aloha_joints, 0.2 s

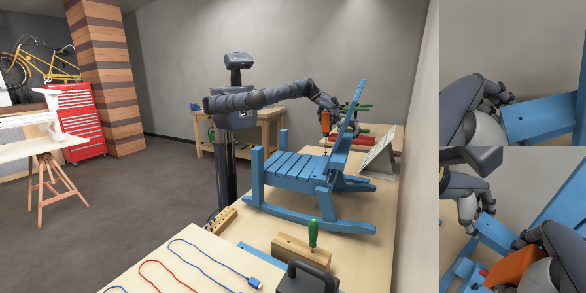R joints 96 2 -83 79 61 -79 62, 580 122 408, 1 1 -100, 96 28 2, 36, tips 17 20 124, 21 71 125, 4 70 125, -13 70 121, -28 67 109. L joints 96 55 -108 95 68 -28 86, 655 205 330, 18 -62 -76, -96 -27 0, 43, tips 15 -17 124, 22 -75 125, 4 -76 126, -13 -68 121, -28 -71 109. Torso joints 721. Base. Camera 1070 -1006 664, -74 60 -30, 65 76 -7
[1.683, 0.960, -1.890, 1.660, 1.180, -0.482, 1.499, 0.45, 0.015, -0.017, 0.124, 0.022, -0.075, 0.125, 0.004, -0.076, 0.126, -0.013, -0.068, 0.121, -0.028, -0.071, 0.109, 1.669, 0.040, -1.453, 1.379, 1.070, -1.382, 1.089, 0.37, 0.017, 0.020, 0.124, 0.021, 0.071, 0.125, 0.004, 0.070, 0.125, -0.013, 0.070, 0.121, -0.028, 0.067, 0.109, 0.721, 0.000, 0.000, 0.000]

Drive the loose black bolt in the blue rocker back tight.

[1.684, 0.949, -1.892, 1.631, 1.209, -0.474, 1.472, 0.30, 0.019, -0.062, 0.107, 0.021, -0.049, 0.117, 0.004, -0.059, 0.121, -0.012, -0.065, 0.120, -0.028, -0.071, 0.109, 1.646, 0.035, -1.470, 1.361, 1.068, -1.372, 1.083, 0.22, 0.018, 0.054, 0.112, 0.020, 0.052, 0.120, 0.004, 0.060, 0.122, -0.012, 0.067, 0.121, -0.027, 0.067, 0.109, 0.720, 0.000, 0.000, 0.000]
